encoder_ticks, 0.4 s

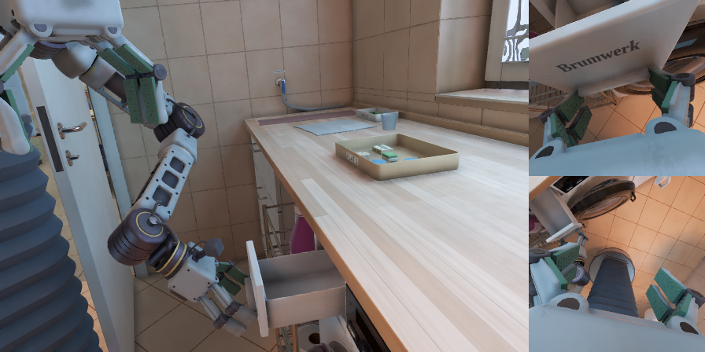R joints 88 11 -79 91 -92 101 -101, 500 86 1114, 0 0 -100, 0 -100 0, 112. L joints 9 48 -56 113 -9 -88 107, 439 309 743, 47 49 -73, 71 -70 0, 100. Torso joints 407. Camera 809 -57 1155, -59 75 -31, 80 59 -10
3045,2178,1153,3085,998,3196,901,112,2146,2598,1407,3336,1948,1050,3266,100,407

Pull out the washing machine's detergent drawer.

3045,2178,1153,3083,998,3196,900,112,2145,2590,1403,3338,1946,1042,3266,90,407
